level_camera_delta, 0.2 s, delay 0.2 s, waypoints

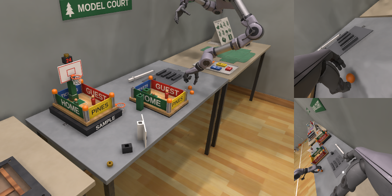R 318 344 2059, 33 48 -81, -90 43 -11, 96, tips 15 -12 123, 26 105 124, 5 106 125, -16 106 122, -40 102 103. L 326 697 1489, 0 100 0, 77 0 -64, 45, tips 15 -17 124, 23 -76 126, 5 -77 125, -11 -40 66, -27 -37 59. Base. Camera 753, 0 49 87, 100 -1 0

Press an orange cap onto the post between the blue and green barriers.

R500500500500500500500t500500500i500500500r500500500 L500531501500500500495t501495500i500502500m500503500r500500500l500500499 B500500500
